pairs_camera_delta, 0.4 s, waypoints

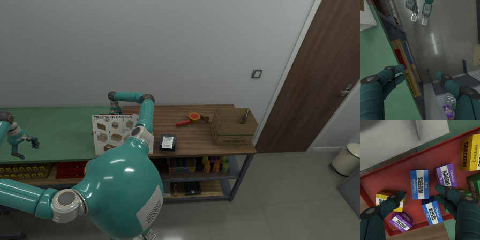R -514 -1 1558, -4 76 65, -97 -19 15, 61, tips 0 -39 146, 12 38 147, -12 38 146. L -828 172 1025, -3 76 65, -27 62 -73, 61, tips 0 40 146, 12 -39 146, -12 -39 146. Base. Camera 1135, 4 -75 -66

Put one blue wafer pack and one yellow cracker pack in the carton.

R: position x=-2 y=+51 z=+43 rotation rx=+0.5 ry=+0.4 rz=+0.4 grip=+1 thumb thumb_x=+0 thumb_y=+0 thumb_z=+0 index index_x=+0 index_y=+0 index_z=+0 | L: position x=+0 y=+0 z=+0 thumb thumb_x=+0 thumb_y=+0 thumb_z=+0 index index_x=+0 index_y=+0 index_z=+0 middle middle_x=+0 middle_y=+0 middle_z=+0 | base forward=+0 left=+0 turn_left=+0.0
